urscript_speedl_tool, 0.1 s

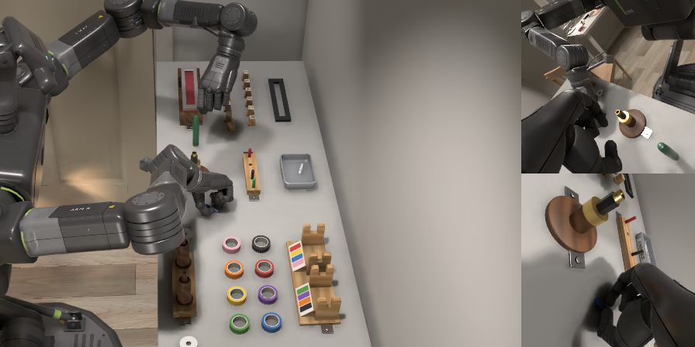R -18 1343 1310, 27 94 -20, 59 1 81, 0, tips 17 36 106, 19 55 107, 7 44 67, -10 40 59, -21 40 53. L -46 1191 1502, -3 100 -7, 38 7 92, 11, tips 17 -29 107, 17 -66 108, 6 -43 74, -10 -40 66, -21 -39 60. Base. Camera 1343, 4 68 73, 100 -6 0

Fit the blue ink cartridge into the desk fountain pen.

speedl(in_tool([-0.009, 0.008, -0.036, 0.00, 0.00, 0.00]), a=5) # right
rq_move(255) # right
set_thumb([-0.001, -0.010, 0.000]) # right
set_index([-0.006, 0.017, 0.009]) # right
set_middle([0.000, 0.000, 0.000]) # right
set_ring([0.001, 0.020, -0.007]) # right
set_little([0.000, 0.000, 0.000]) # right
speedl(in_tool([0.000, 0.000, 0.000, 0.00, 0.00, 0.00]), a=5) # left
rq_move(226) # left
set_thumb([0.000, 0.000, 0.000]) # left
set_index([0.000, 0.000, 0.000]) # left
set_middle([0.000, 0.000, 0.000]) # left
set_ring([0.000, 0.000, 0.000]) # left
set_little([0.000, 0.000, 0.000]) # left
set_base([0.000, 0.000, 0.00])
